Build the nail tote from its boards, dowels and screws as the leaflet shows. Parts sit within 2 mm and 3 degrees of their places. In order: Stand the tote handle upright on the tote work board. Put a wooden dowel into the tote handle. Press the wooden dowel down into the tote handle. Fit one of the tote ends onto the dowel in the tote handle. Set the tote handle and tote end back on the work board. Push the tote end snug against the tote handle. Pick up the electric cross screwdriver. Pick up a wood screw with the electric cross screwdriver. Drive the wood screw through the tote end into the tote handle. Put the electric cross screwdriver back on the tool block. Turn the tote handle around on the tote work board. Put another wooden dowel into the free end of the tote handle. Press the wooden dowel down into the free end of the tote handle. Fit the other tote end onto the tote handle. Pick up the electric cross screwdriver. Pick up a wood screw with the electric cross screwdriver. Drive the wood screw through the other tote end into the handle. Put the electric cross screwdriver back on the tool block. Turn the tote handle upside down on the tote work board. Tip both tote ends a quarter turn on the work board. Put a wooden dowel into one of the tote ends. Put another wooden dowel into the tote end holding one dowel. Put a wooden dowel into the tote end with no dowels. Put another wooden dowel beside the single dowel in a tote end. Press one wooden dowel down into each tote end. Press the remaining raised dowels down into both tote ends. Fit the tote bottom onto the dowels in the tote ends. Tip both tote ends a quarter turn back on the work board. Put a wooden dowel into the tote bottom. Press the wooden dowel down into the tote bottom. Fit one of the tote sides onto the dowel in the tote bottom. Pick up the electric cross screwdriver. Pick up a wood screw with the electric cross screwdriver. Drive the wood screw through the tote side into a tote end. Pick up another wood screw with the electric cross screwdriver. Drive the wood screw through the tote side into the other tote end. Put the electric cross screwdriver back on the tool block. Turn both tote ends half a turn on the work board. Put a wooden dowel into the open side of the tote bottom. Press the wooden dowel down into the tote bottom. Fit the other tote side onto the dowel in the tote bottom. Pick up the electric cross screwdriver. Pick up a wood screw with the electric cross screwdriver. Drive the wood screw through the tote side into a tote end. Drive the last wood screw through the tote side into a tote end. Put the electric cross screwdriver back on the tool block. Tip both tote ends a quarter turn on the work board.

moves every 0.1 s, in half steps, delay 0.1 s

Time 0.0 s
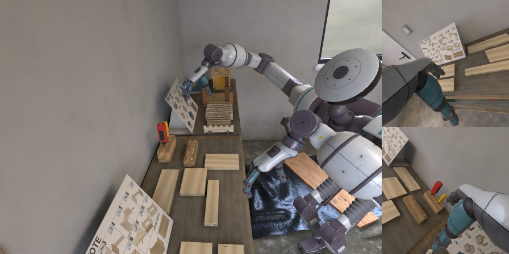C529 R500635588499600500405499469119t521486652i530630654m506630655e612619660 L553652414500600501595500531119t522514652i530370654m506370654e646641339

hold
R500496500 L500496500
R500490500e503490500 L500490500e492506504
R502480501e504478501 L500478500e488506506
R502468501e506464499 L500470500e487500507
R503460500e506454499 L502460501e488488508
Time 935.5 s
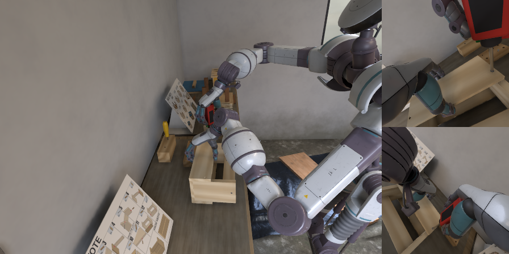C529 R512644524499600499405499470035t511529652i530581654m507588655e603594629 L501677492502600499599498485088t522495654i529387655m506386654e566663387

hold
R498528506
hold
hold
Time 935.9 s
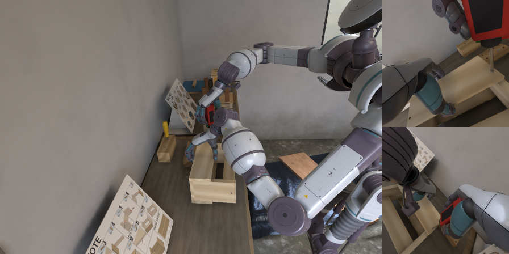C529 R512644524500600499405499470035t511529652i530581654m507588655e602594629 L501677492502600499599498485088t522495654i529387655m506386654e565663387

R499528504
hold
hold
hold
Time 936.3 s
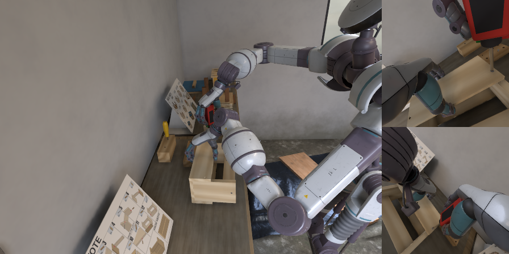C529 R512644525500600500405499470035t511529652i530581654m507588655e602594629 L501677492502600499599498485088t522495654i529387655m506386654e566663387

hold
hold
hold
R499528504
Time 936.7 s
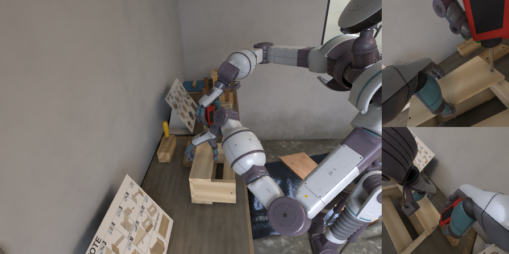C529 R512644525500600500405499470035t510529652i530581654m507588655e602594629 L501677492502600499599498485088t522495654i529387655m506386654e566663387

hold
hold
R499528504
hold
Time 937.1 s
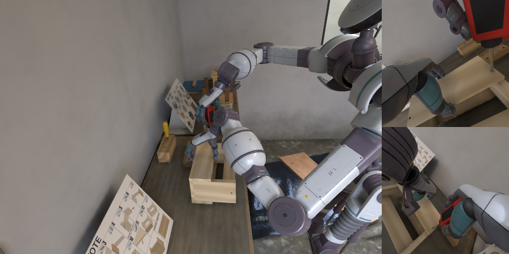C529 R512644524500600500405499470035t510529652i530581654m507588655e602594629 L501677492502600499599498485088t522495654i529387655m506386654e566663387

R499530504
hold
R499528504
hold
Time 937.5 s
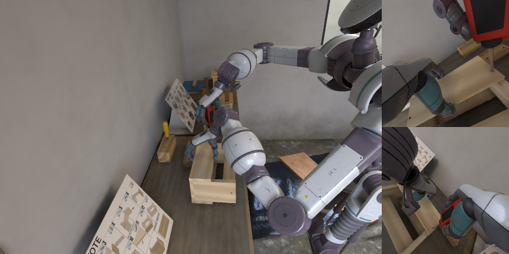C529 R512644524499600500405499470035t509529651i530580654m507588655e602594629 L501677492502600499599498485088t522495654i529387655m506386654e566663387

hold
R498528506t516541487
hold
hold
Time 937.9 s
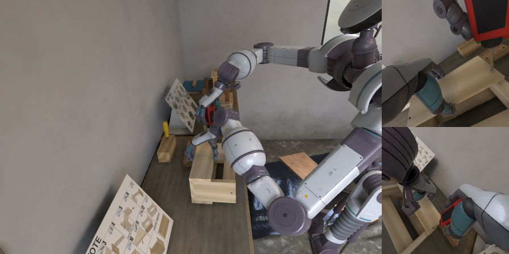C529 R512644524499600500405499470035t508528651i530579654m507588655e602594629 L501677492502600499599498485088t522495654i529387655m506386654e566663387

R499528504
hold
hold
R499524504
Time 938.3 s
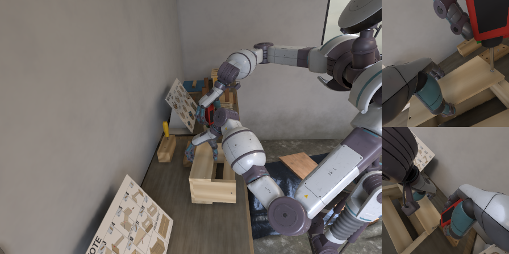C529 R512644524499600500405499470035t506528651i530578653m507588655e602594629 L501677492502600499599498485088t522495654i529387655m506386654e566663387

R499518504
R500512503
R500502503
R499488502
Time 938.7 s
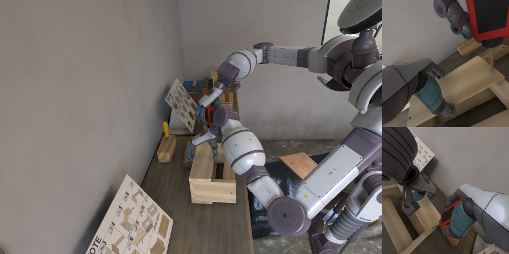C529 R512644525500600500404500470035t508528651i530579654m507588655e602594629 L501677492502600499599498485088t522495653i529387655m506386654e565663387

R499474502
R500466500t512542487m500484495
R500468500t508542486i500476491
R498484499
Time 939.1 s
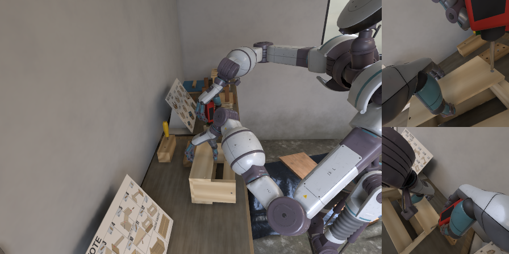C529 R512639525500600500404500472036t514527652i529580654m506586655e602592629 L501677492502600499599498485088t521495653i529387655m506386654e565663387

hold
hold
R500502500t507542486
hold
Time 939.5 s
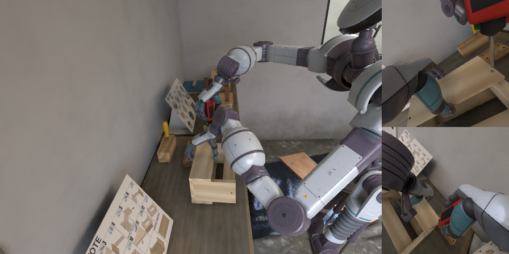C529 R512638525500600500404500472036t513527652i530580654m506586655e602591628 L501677492502600499599498485088t521495653i529387655m506386654e565663387

Rt506542486
hold
R497506500
Rt506541486
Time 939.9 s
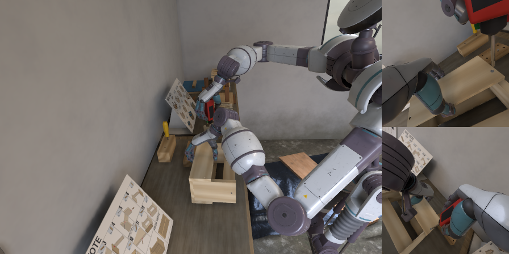C529 R512637525500600500404500472036t511527652i530580654m506587655e602591628 L501677492502600499599498485088t521495653i529387655m506386654e565663387

hold
hold
L500498500500500500500
Rt506541487
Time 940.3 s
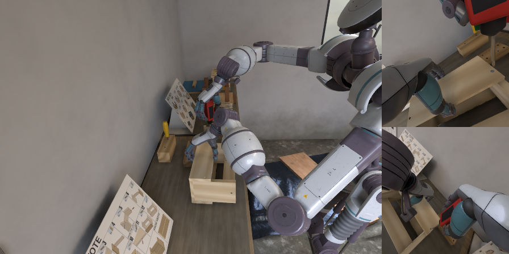C529 R512638525500600500404500472035t510528652i530580654m506587655e602592628 L501677492502600499599498485088t521495653i529387655m506386654e566663387

hold
hold
L501498498
hold
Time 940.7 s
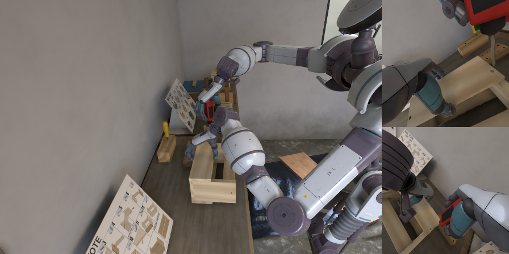C529 R512638525500600500404500472035t509528651i530580654m506588655e602592628 L501677492502600499599498485088t521495654i529387655m506386655e565663387

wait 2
Lt501459496i500528499m501514499
L500500500500500500500t500480500i500513501m500507500
Rt506540487m501483494 Lt500501500i499500500m499500500
Li500499500m500499500
Li500499500m500499500
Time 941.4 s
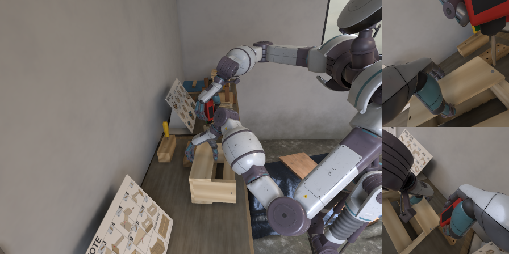C529 R512638525500600500404500472035t507528651i530579654m507588655e602592628 L501677492502600499599498485091t521498653i529386655m506386655e566663387

L503500500t500499500i500499500m500499500
Lt500500501i500499500m500498500
Lt500505500i500495500m500494500
Lt500510500i500490500m500491500
Lt500511499m500490500
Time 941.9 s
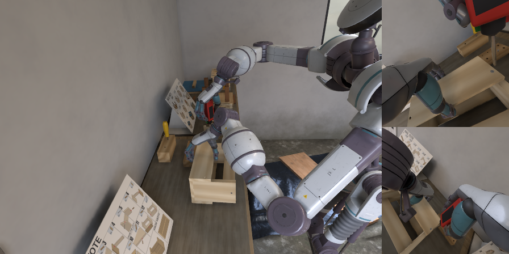C529 R512638525501600500404500472034t506529651i530579654m508588655e602592628 L501677492502600499599498485096t521500654i529383655m506383655e566663387

Lt500507499i501494499m500494499
Rt510539488m499482494 Li501499500m500499500
Li500501500
R500492503 L500498500i500501500
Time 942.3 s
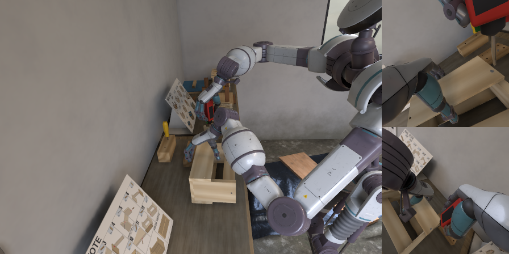C529 R512638525501600500404500472034t506529651i530579654m508588655e602592628 L501677492502600499599498485115t521510653i530374655m506373654e566663387

R498484506 L500492500498500499500
R488478518500502500500 L500474497
R476480537502506501500 L502452491497502497500
R464498558502510501500 L504444473497510497500
